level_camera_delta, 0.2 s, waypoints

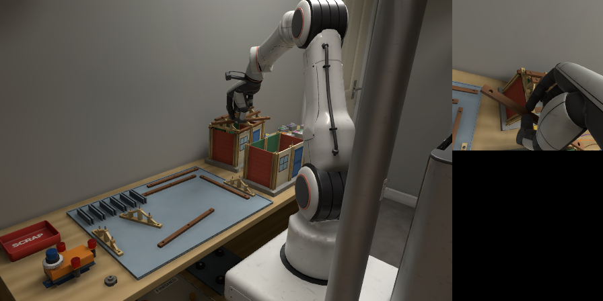R 53 381 1285, 0 100 0, -37 0 93, 0, tips 25 52 154, 27 82 156, 9 64 89, -15 61 79, -31 59 72. Base. Camera 616, 1 36 93, 100 -4 0

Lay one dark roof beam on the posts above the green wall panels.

R520495506500485500501t501513494i502487493m500500500r500500500l501500500 B500500500
